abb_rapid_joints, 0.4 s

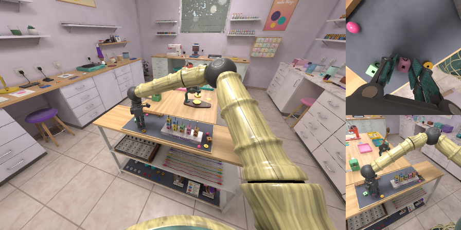R joints 113 12 58 84 -62 -68 -33, 805 73 44, -1 0 -100, -100 -5 1, 40. Torso joints 494. Base. Head -12 36. Camera 136 -19 578, 79 -17 -59, -21 -98 0
MoveAbsJ [112.8,11.9,57.7,83.7,-62.5,-68.0,-33.3], vmax, fine, tool0;
g_MoveTo 40.4;
Set_torso [493.8];
Set_base [0.0,0.0,0.0];
Set_head [-12.0,35.9];

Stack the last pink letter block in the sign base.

MoveAbsJ [112.8,11.9,57.6,83.7,-62.5,-67.9,-33.3], vmax, fine, tool0;
g_MoveTo 0.4;
